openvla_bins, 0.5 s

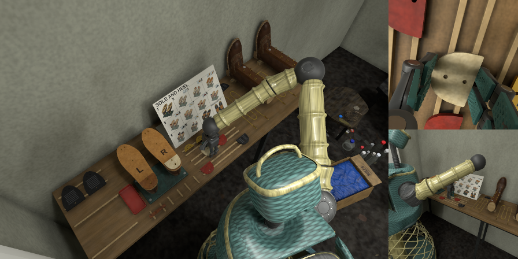R 84 110 1438, 2 54 84, -61 -66 44, 54. Base. Camera 1299, -3 -54 -84

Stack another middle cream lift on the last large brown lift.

119 112 93 128 127 127 105 128 128 128
